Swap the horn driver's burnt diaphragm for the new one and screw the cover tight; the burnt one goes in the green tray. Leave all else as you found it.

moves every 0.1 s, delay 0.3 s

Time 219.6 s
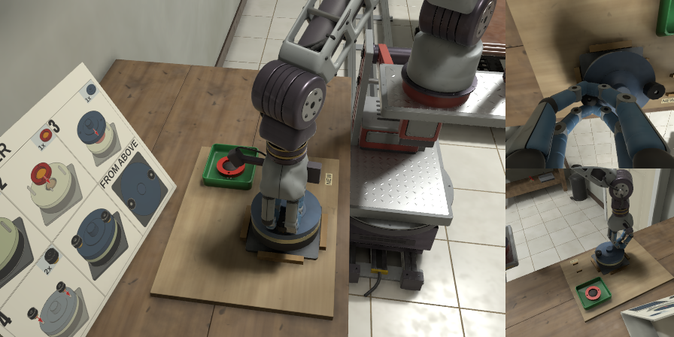C541 R509653394500600500534500594000t520494646i518500642m482506647r482498644e561543455

Rt499537472i500460464m500450454r500544459
Rt499536475i500462468m500451458r500542463
Rt499534477i500464471m500454462r500540467
Rt499526484i500473482m500463474r500530478
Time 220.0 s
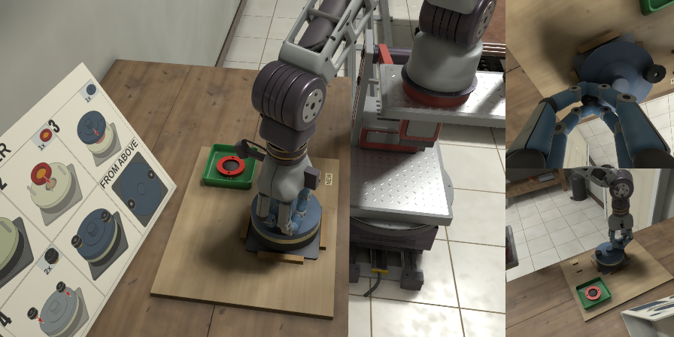C541 R509653394500600500551499586000t519493646i518500642m482507647r482498644e561543455

R500500500500499500500t499508495i500495497m500486491r500508495
R500500500500492500500t499495500i500512504m500505499r500489502
R500500500500483500500t500494500i500514504m500508499r500488502
R500500500499465500500t500493501m500507500
R500500500499449500500i500509502r500492501
R500500500499441500500i500504501r500497501
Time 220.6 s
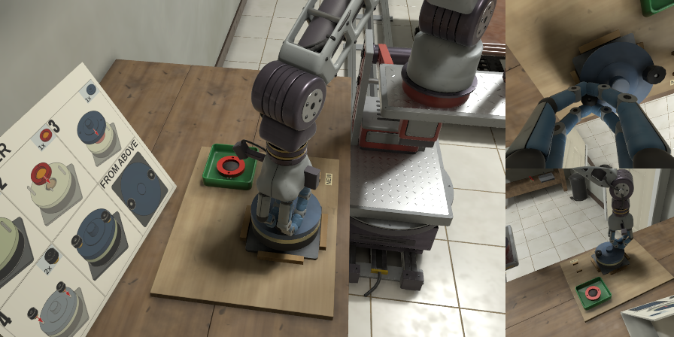C541 R509653394500600500547499588000t518492646i518501643m482508646r482496644e561543455

R500500500500439500500i500501500r500499500
R500500500500439500500
R500500500499438500500
R500500500499438500500
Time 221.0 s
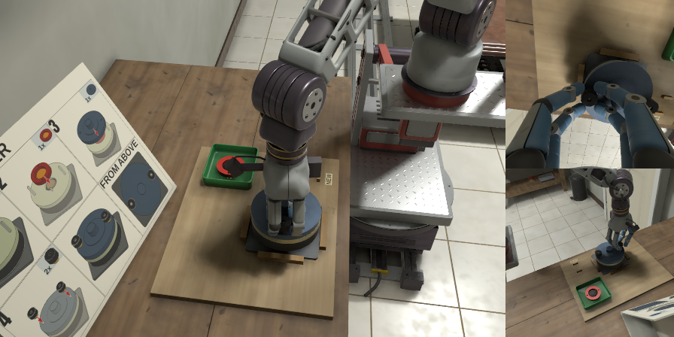C541 R509653394500600500486500599013t519485647i518515647m482514646r482485646e561543455

R500500500499439500500
R500500499500439500500
R500500500500439500500
R500500500500439500500
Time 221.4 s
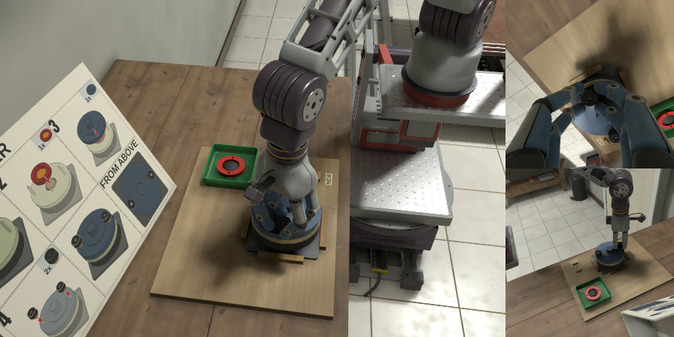C541 R509653394500600500415500553013t518485647i518515646m482514646r482485646e562543455

R500500500500439499500
R500500500500439499500
R500500500499438500500
R500500500499438500500
